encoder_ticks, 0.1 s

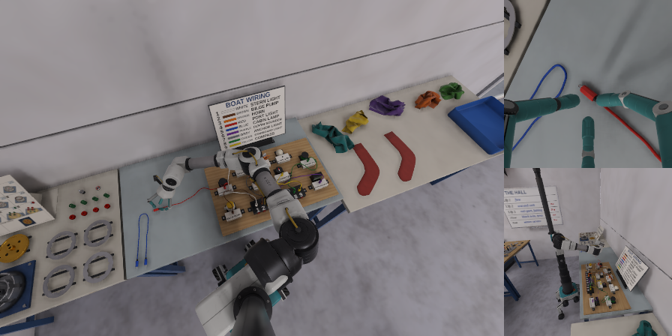R joints 70 18 -91 70 -89 46 -30, 591 172 38, 13 55 -83, -20 -80 -56, 24, tips 0 -18 199, 16 9 200, -16 9 200. Torso joints 445. Base. Camera 34 -42 1099, 38 -27 -89, -59 -81 0
2846,2249,1008,2847,1036,2566,1707,24,0,-18,199,16,9,200,-16,9,200,445,0,0,2048

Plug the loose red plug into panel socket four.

2763,2255,1044,2817,1063,2473,1613,24,0,-19,199,16,10,199,-16,10,199,445,0,0,2048
